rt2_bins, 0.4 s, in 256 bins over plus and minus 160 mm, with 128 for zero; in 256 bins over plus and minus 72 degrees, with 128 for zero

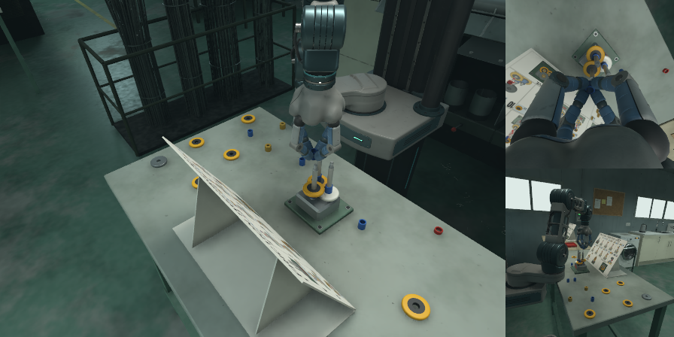R 466 191 1045, 1 0 -100, 0 100 0, 12, tips 0 -15 156, 16 0 155, 0 15 155, -15 0 156. Base. Camera 894 598 1503, -41 -64 -65, -80 59 -6

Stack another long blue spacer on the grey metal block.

0 127 132 125 128 128 128 255 128 128 128 128 128 128 128 128 128 128 128 128 128 128 128
